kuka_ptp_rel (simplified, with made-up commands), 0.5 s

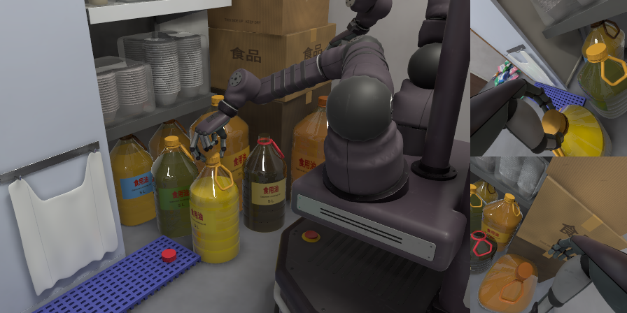R joints -94 3 -122 125 -4 12 -21, 449 -470 559, 0 0 -100, 99 -17 0, 114, tips 15 -24 137, 21 109 141, 4 109 141, -13 110 136, -28 111 118. L joints -70 102 -69 82 39 46 74, 615 16 361, 0 0 -100, -54 -84 0, 41, tips 16 -10 140, 23 -65 141, 6 -66 141, -9 -36 58, -23 -36 52. Torso joints 100. Camera -244 869 912, 60 -68 -42, -75 -66 -2

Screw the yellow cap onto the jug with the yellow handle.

L: PTP_REL {A1 3.85, A2 -16.95, A3 14.03, A4 12.58, A5 -0.88, A6 -31.01, A7 -38.72}
L: GRIP(25.7)
